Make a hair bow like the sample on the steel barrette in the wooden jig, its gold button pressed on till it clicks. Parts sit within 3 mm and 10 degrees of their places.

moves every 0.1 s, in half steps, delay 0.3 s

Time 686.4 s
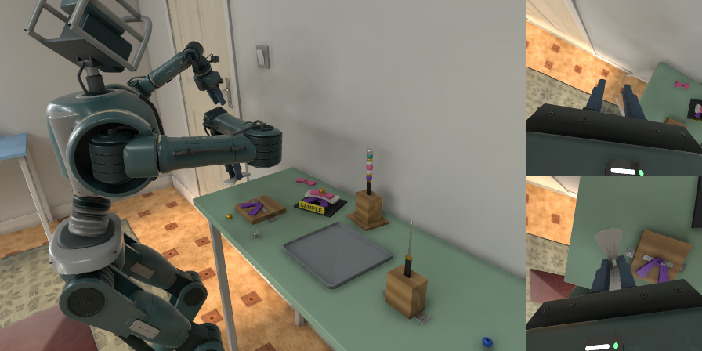C523 R472618525513597521589497455017e497566448 L456572608529591528570500429032e376556612

R537498454502436503500
R540500455504436502500
R540506455506440501500
R538514456507444503500
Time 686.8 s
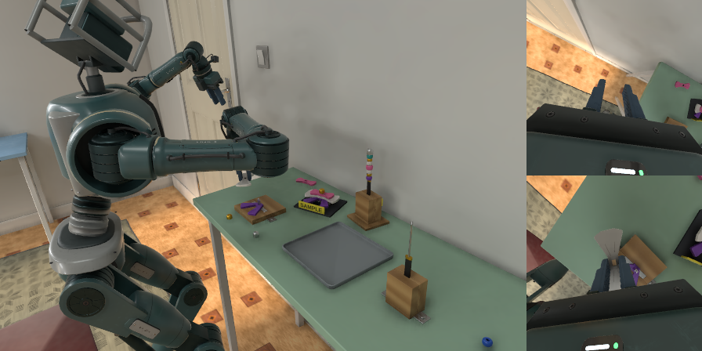C523 R480616516500597525600500500017e500564432 L456572608529591528570500429032e376556612

R529528467507454503500
R517538482506468501500
R505536492502482499500
R501524497
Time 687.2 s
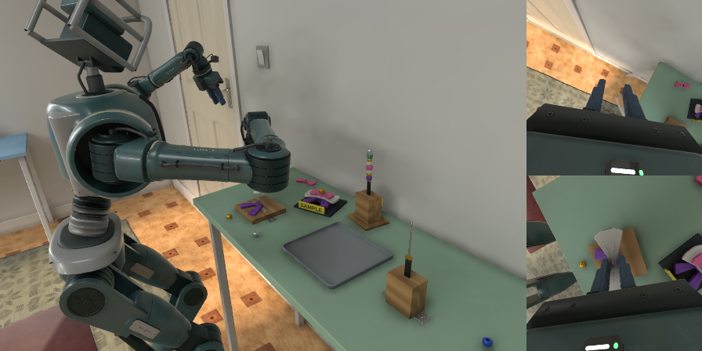C523 R488618507487596526591501541017e500567419 L456572608529591528570500429032e376556612

R500512500
hold
hold
R500500500
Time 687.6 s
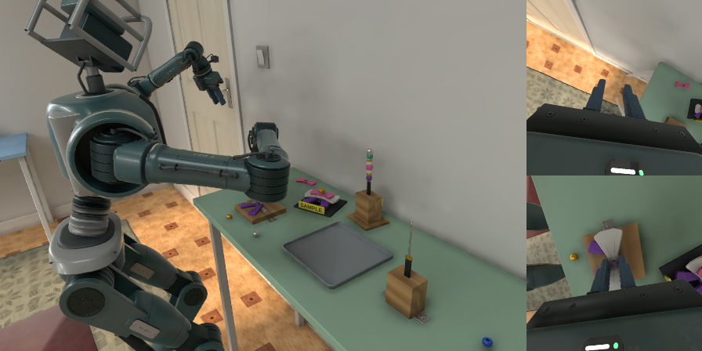C523 R489625505484595526586500551017e499571416 L456572608529591529570500429032e376556612

hold
R498502501
R497504502
R494506502
R496508501
R497508499
R500510500
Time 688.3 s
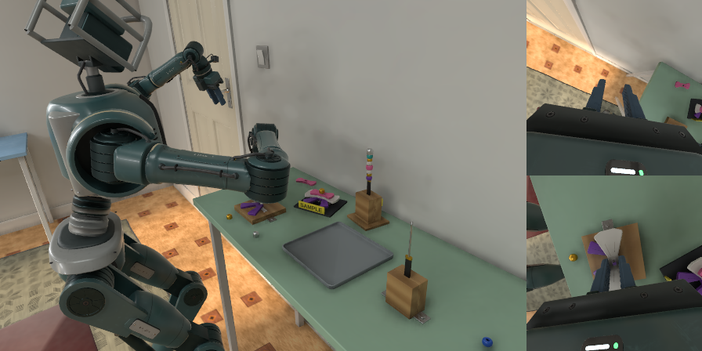C523 R489625506484595526586500551017e499571416 L456572608529591529570500429032e376556612

R500512500
R500512500
R500510500
R500510500
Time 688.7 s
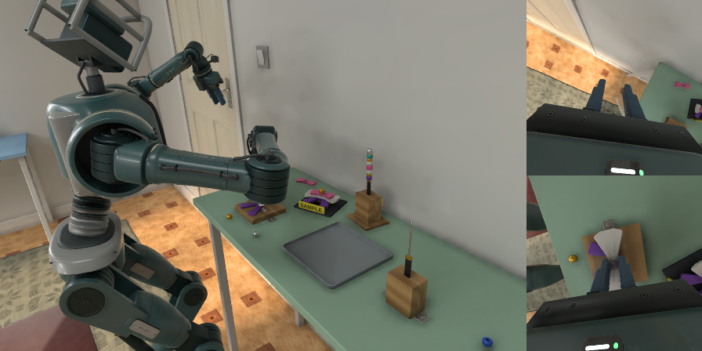C523 R488627506484595526586500551017e498572416 L456572608529591529570500429032e376556612

R500512500
R500512500e500498500
R500512500
R501510502500500500511
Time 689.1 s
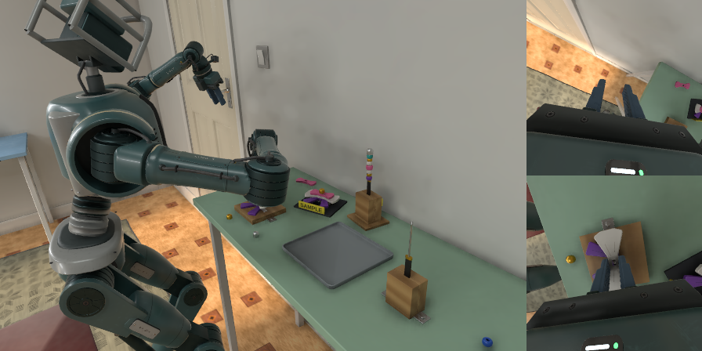C523 R488629506484595526586500551017e498573416 L456572608529591529570500429032e376556612

hold
R500502500
hold
hold
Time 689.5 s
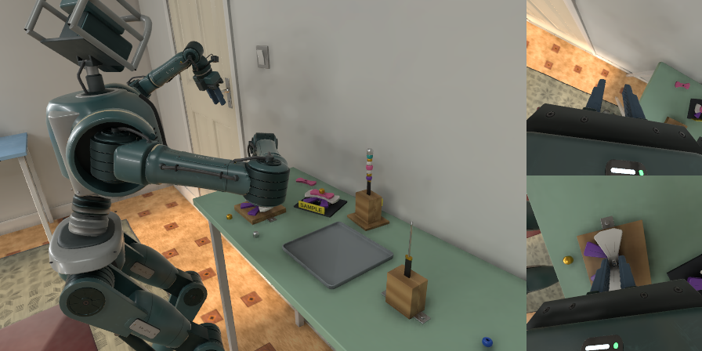C523 R488632506484595526586500551020e498573416 L456572608529591529570500429032e376556612

hold
R500482500 L513508491501504502528
R501460497500502500500 L529518479502510503500
R509440485498514497500 L547530467503518505500
R516432466493530493500e500478488 L561536458503524505500e556506502
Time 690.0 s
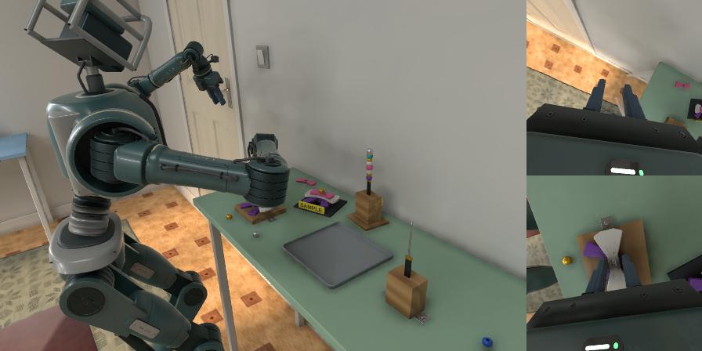C523 R488632506484595526586500551028e498574416 L456572608529591529570500429032e376556612

R527432442491544489500e497452454 L570542450504532507500
R533440423491552489500 L575544446505538508500
R537446418491556489500 L576548445504540509500
R536452419493558490500 L578548444504542509500
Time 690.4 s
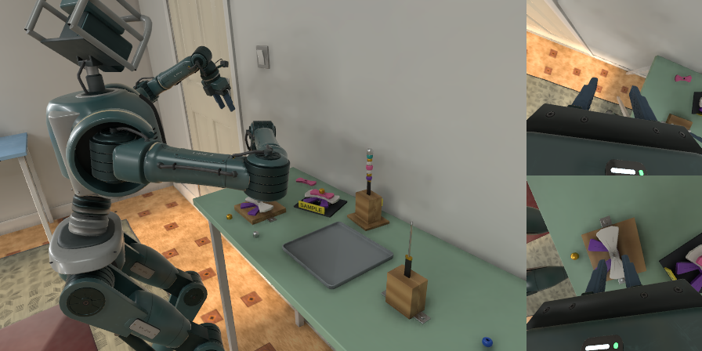C523 R490621503489596525591499542028e498569413 L465578601529592527561503421060e385558613

R535454422496560491500 L578548444503546508500
R533456423498560489500 L577548442501548509500
R532460424501560490500 L575546444500548507500
R532460424503560491500 L575548444497548507500
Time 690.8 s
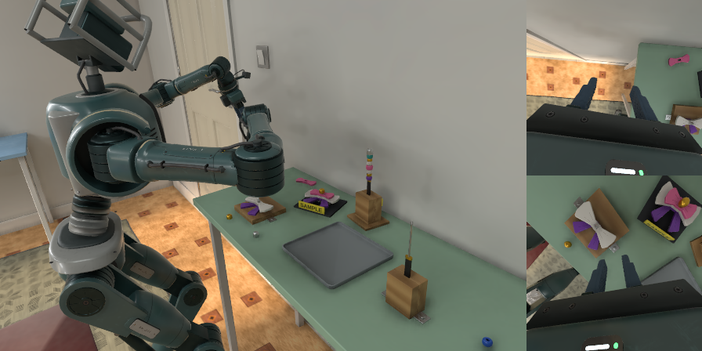C523 R498609486507598520600493503028e495559400 L482588590530593521535510407060e402561611

R532462424503560491500 L577548442496550505500
R532462424505560492500 L577548442495550503500
R533460423509560492500e460482450 L576548441494548502500
R533458423509558492500 L574548442493546500500
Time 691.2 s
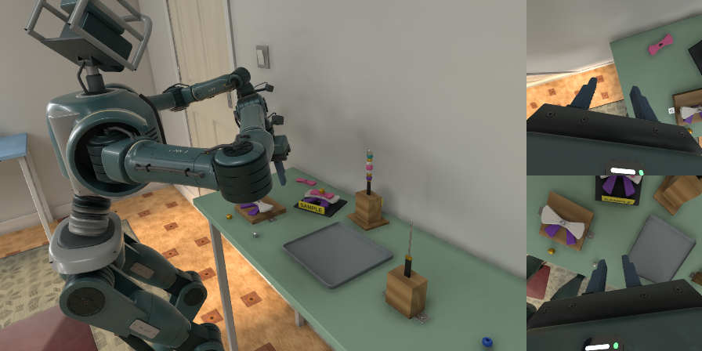C523 R505600469522596514590486459028e489555387 L498598577530595510500511401060e417565605

R532458422510558493500 L574552445492546498500
R531458420513558494500 L573556447492544498500
R532456414514558493500 L568558451491538497500
R534454413514558493500 L557558456491532497500
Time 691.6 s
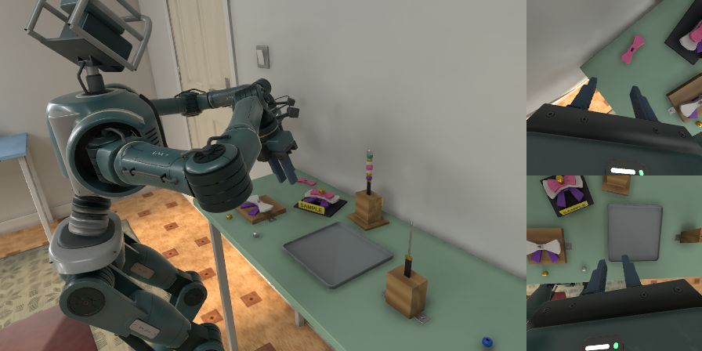C523 R511591453533594507563484424028e481552376 L514609565528596496465506407060e431569596

R534454413514554496500 L540558469492524495500
R531458420512546497500 L522552483495516496500
R524464431509536496500 L509538496496508498500
R520472446506528498500 L503522501
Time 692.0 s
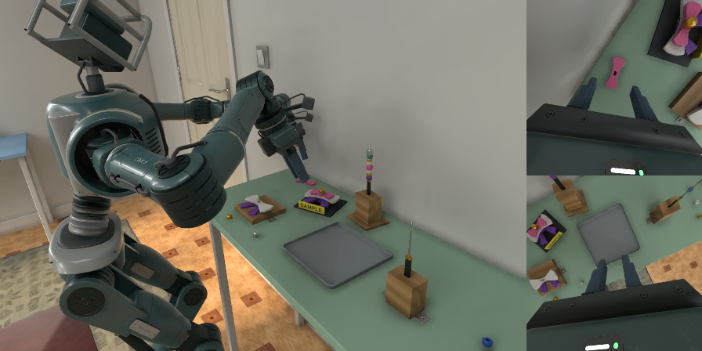C523 R518582435539592501524491403028e471552367 L528621554526595482439501421060e442574584

R515482464504518499500 L501510502
R507488478502510499500 L500504500500500500500
R503494491
hold
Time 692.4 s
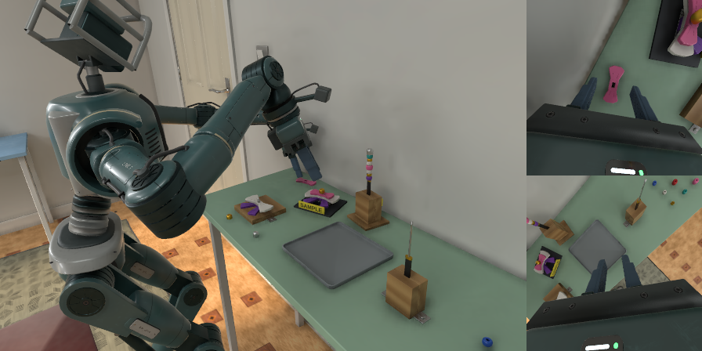C523 R524574420541591497496499400028e465552362 L531630551526594477433500426060e444578580

R500502500500500500500
R500502500
hold
hold
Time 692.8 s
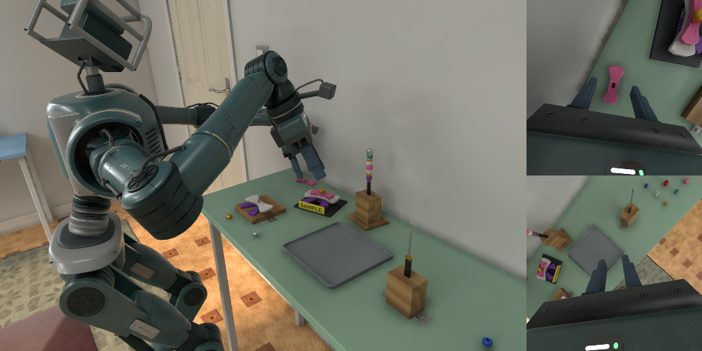C523 R525572417541591496491499400028e465552362 L531630551526594477433500426060e444578580

L500506500500500500471
L500512500
L499520498
L499522498500498500500
L499522498
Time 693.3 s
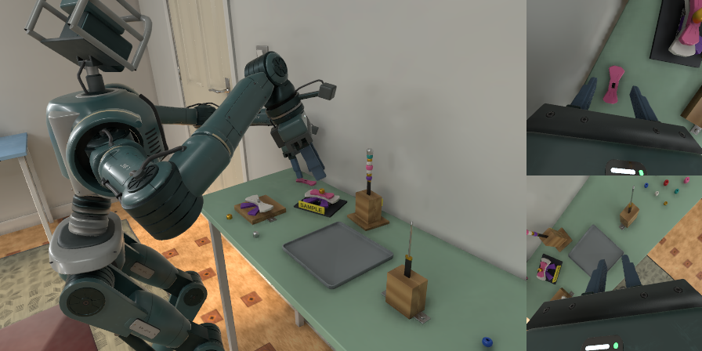C523 R525573417541591496491500400028e465552362 L531631551526594477433500426058e444579580

L500518500
L500512500
L500508500
hold
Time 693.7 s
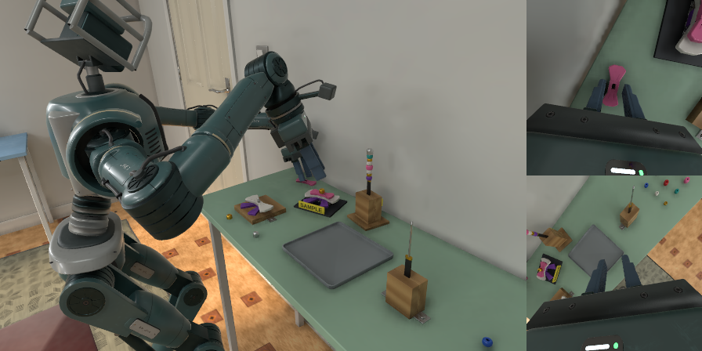C523 R525573417541591496491500400028e465552362 L531635551526594477434500425031e443580580

hold
hold
L500500500500500500469
hold
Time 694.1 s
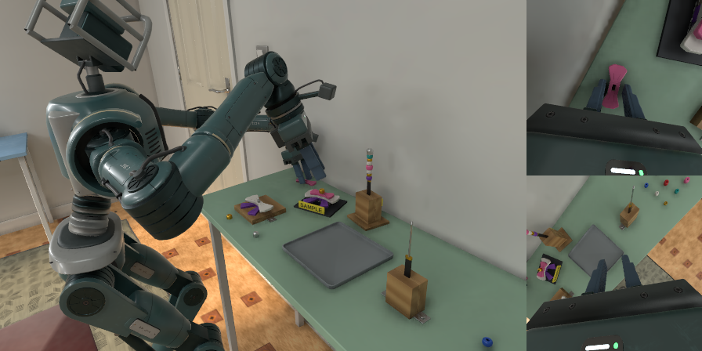C523 R525573417541591496491500400028e465552362 L531637551526594477434500425031e443581579

hold
hold
hold
hold
hold
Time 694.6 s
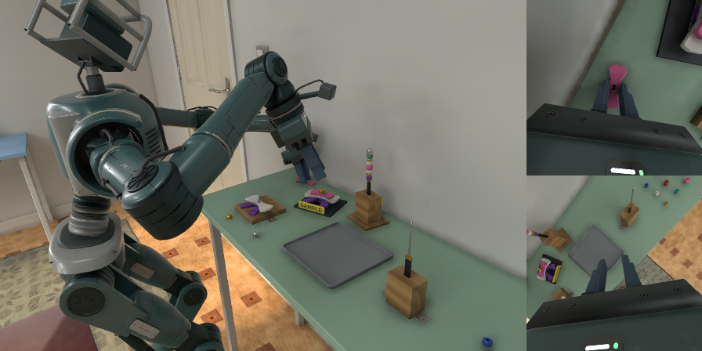C523 R525573417541591496491500400028e465552362 L531637551526594477434500425017e443581579

hold
L500480500
L499460498502500499500
L489440490509502496500
L477432479514506496500
L459436460516508495500
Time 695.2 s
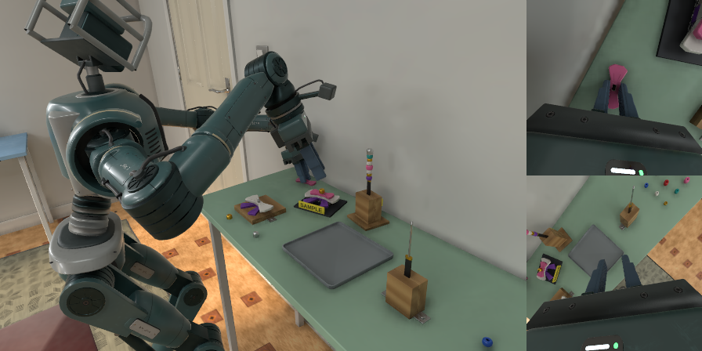C523 R525573417541591496491500400028e465552362 L531636551526594477434500425017e443581580

L445448441516510495500
L432466429514512496500
L429476424511514498500
L427486421504514502500
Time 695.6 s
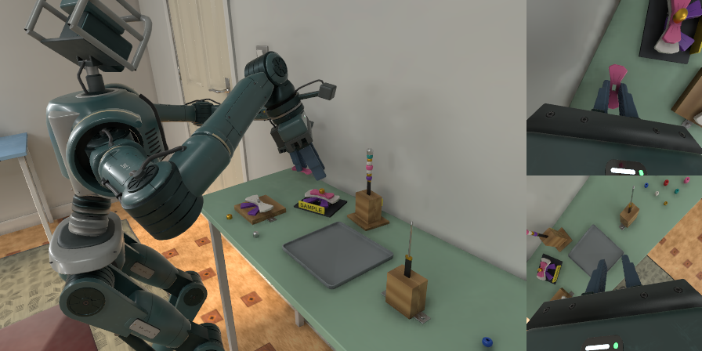C523 R525573417541591496491500400028e465552362 L526622547529594484431509428017e441575584

L426490419499514506500
L425496418493516507500
L425500418488518508500
L428506418485516510500
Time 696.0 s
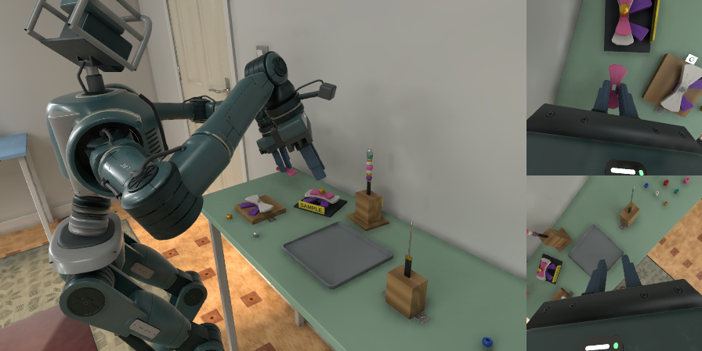C523 R525573417541591496491500400028e465552362 L512616531530595489425516435017e440573587

L435512426485514510500
L453528447487510509500
L473538470489508505500
L487536487
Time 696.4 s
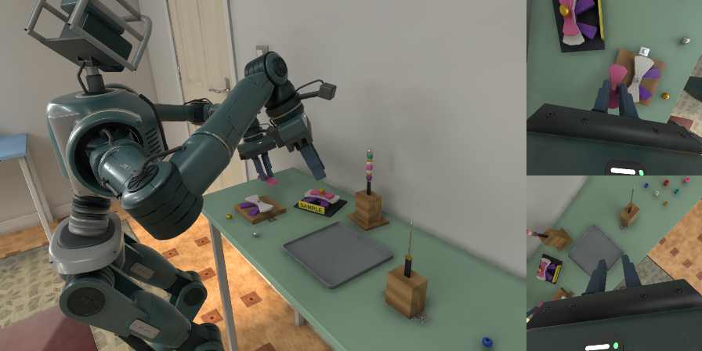C523 R525573417541591496491500400028e465552362 L496616514523595479418508444017e440576586

L496524498
L500512500
hold
hold
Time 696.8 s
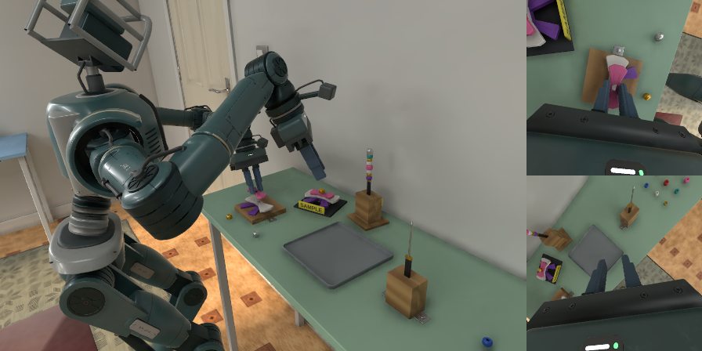C523 R525573417541591496491500400028e465552362 L489622506518594471414500449017e439582585

hold
L502500499
L506502498500502500500
L509504496
L506508498
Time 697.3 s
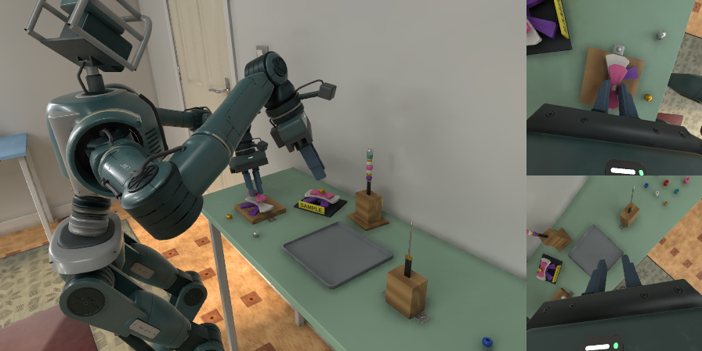C523 R525573417541591496491500400028e465552362 L489624506518594471414500449017e438582585

L502510499
L500510500
L500508500
L500508500
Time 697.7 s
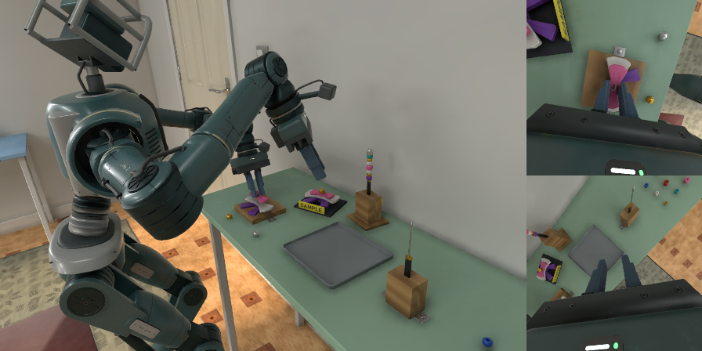C523 R525573417541591496491500400028e465552362 L490625505518594471414500449017e439583584

L501510502
L501510502
L500508500500500500511
hold
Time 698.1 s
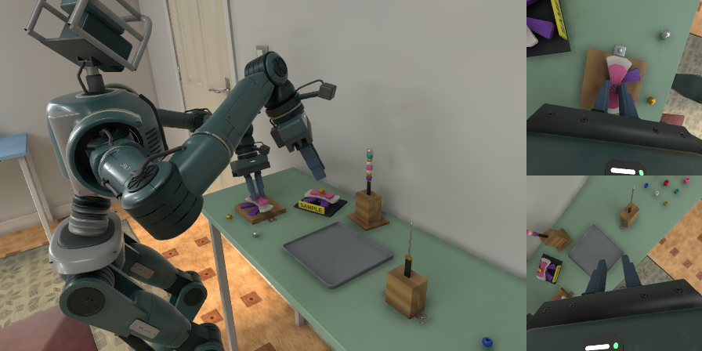C523 R525573417541591496491500400028e465552362 L490627505518594471414500449017e439584584

hold
hold
hold
hold
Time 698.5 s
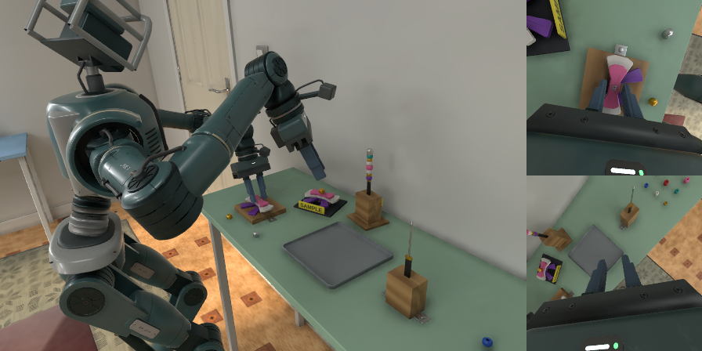C523 R525573417541591496491500400028e465552362 L490628505518594471414500449028e438584584

E496501
E476508
E445518
L500502500 E413528
E392535
E389536
E405531
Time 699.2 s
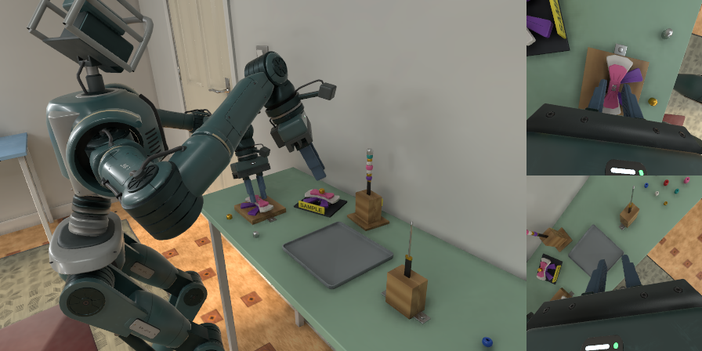C523 R525573417541591496491500400028e465552362 L490628505518594471414500449028e438584584

E438520
hold
hold
hold
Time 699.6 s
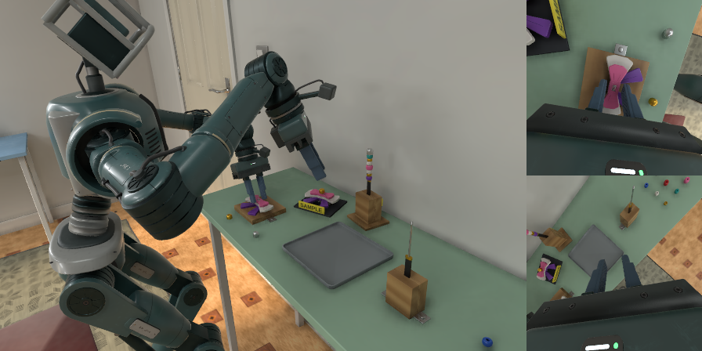C523 R525573417541591496491500400028e465552362 L490629505518594471414500449028e438585584

hold
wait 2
L500482500
L496466499
L481454493502504501500
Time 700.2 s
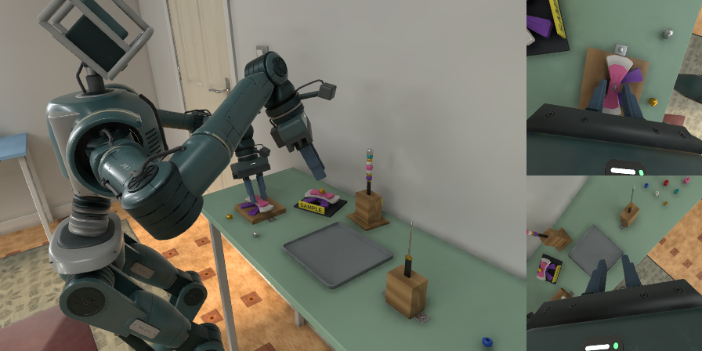C523 R525573417541591496491500400028e465552362 L490629505518594471414500449028e438585584

L461454486504506501522
L434468476504506501500
L419490472504506501500
L419514472503508503500
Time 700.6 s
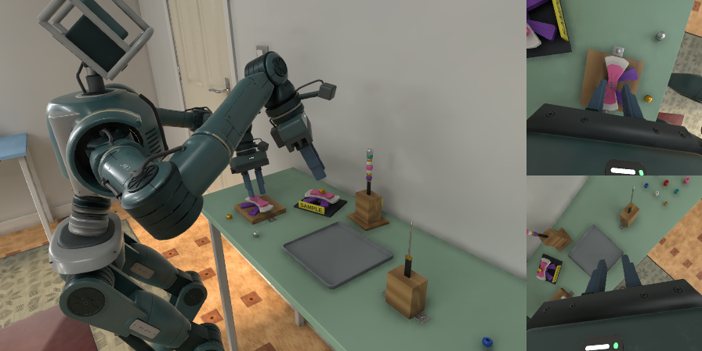C523 R525573417541591496491500400028e465552362 L488623505517594471413500450028e439582584

L429530474502508505500
L453542483
L477546492501504503500
L494538498
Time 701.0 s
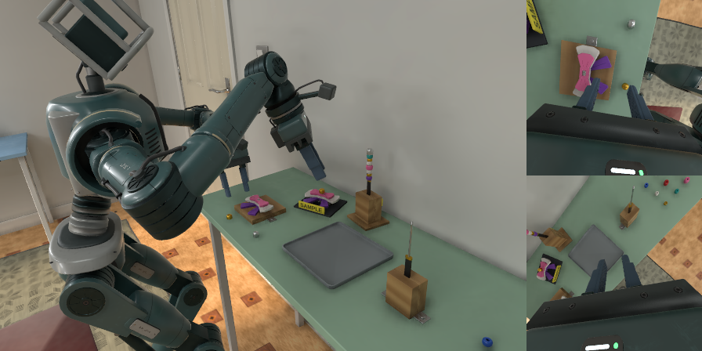C523 R525573417541591496491500400028e465552362 L473620499515595473411501455050e439581584

L500524500
hold
L500502500
hold
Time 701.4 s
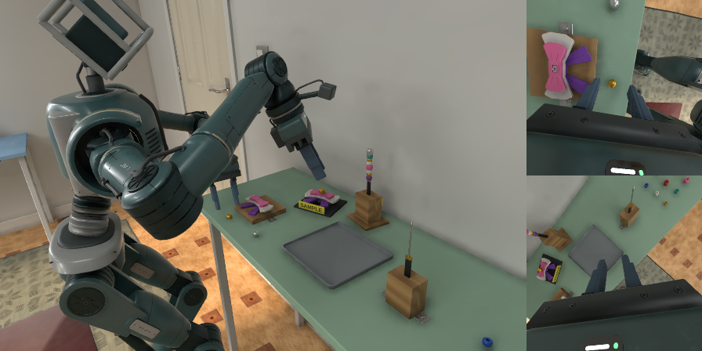C523 R525573417541591496491500400028e465552362 L466628497512596473409500457050e438586583

hold
L501506498500500500481
L501512498
L501520496499500497500
L503524497
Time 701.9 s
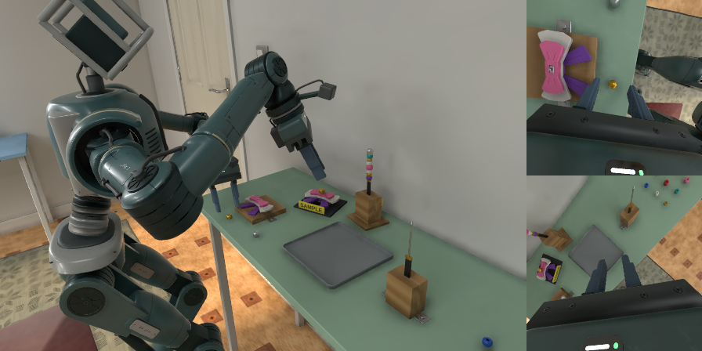C523 R525573417541591496491500400028e465552362 L466630497512596473410500457050e437587583

L503524499
L500520500
L500514500
L500508500
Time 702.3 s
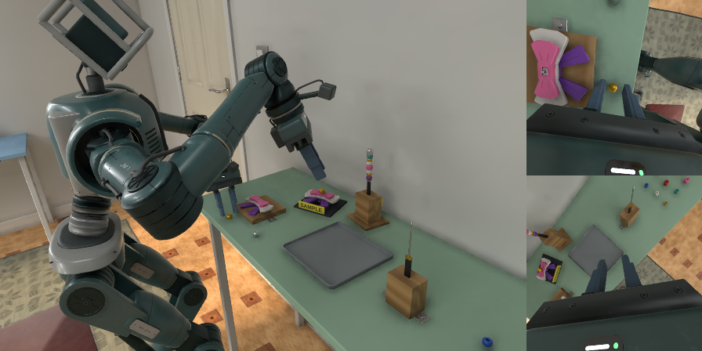C523 R525573417541591496491500400028e465552362 L467634496513595473410500457031e437589583

hold
hold
hold
L500500500500500500469
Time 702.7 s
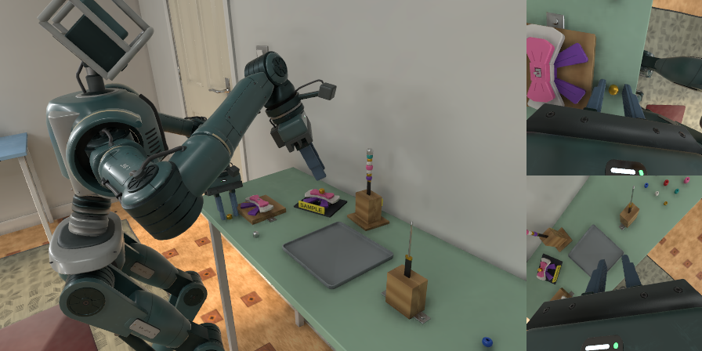C523 R525573417541591496491500400028e465552362 L467637496513595473410500457031e436590583

hold
hold
hold
hold
hold
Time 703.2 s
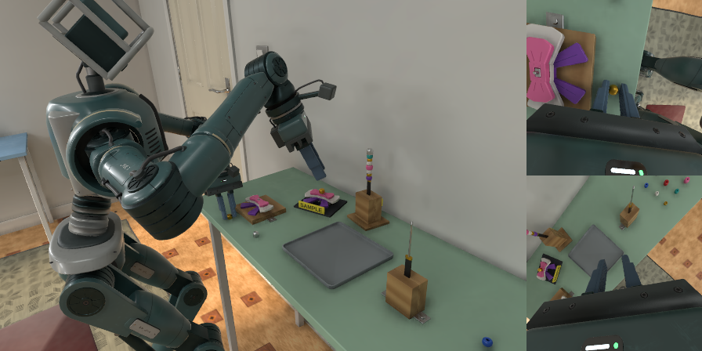C523 R525573417541591496491500400028e465552362 L467637496513595473410500457017e436590583

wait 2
L499482502500498500500
L501462503500494500500
L508442503502480501500
L515432505503464503500
L530432511504452501500
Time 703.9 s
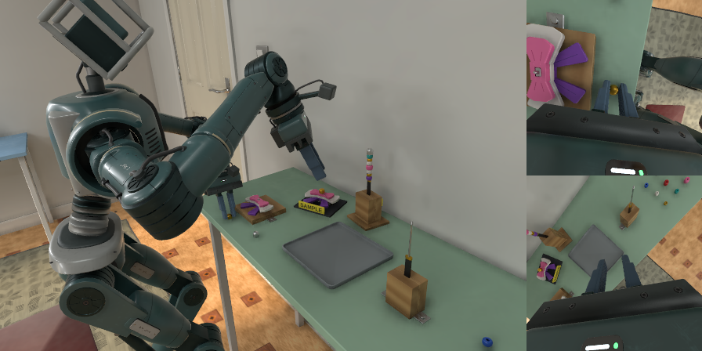C523 R525573417541591496491500400028e465552362 L467635496513595473410500457016e436590583

L545442516504446501500
L561456520502444501500
L568472523501444498500
L571490526499446497500
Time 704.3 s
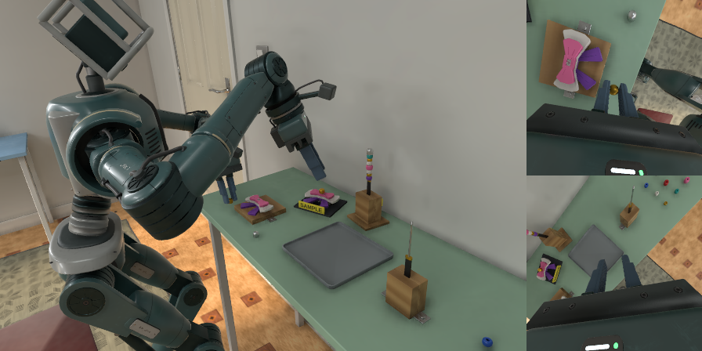C523 R525573417541591496491500400028e465552362 L470622498518596478422500437016e440584581

L570506525499450496500
L549526518499462497500
L524540509499476497500
L509536503499488497500
